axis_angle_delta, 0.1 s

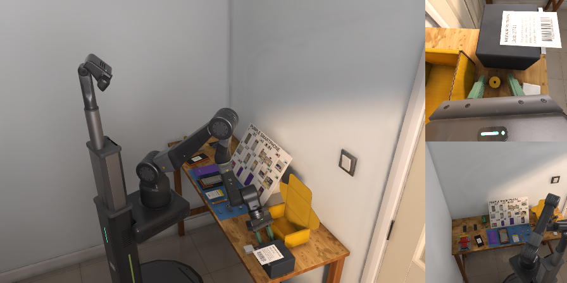R 292 -502 31, -9 -59 -80, -99 15 0, 48. Base. Camera -641 -1240 1195, 57 66 -49, 75 -66 -1

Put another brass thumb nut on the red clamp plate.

position: 0.0 0.0 -1.0; rotation: -0.20 -0.66 0.73 0.1
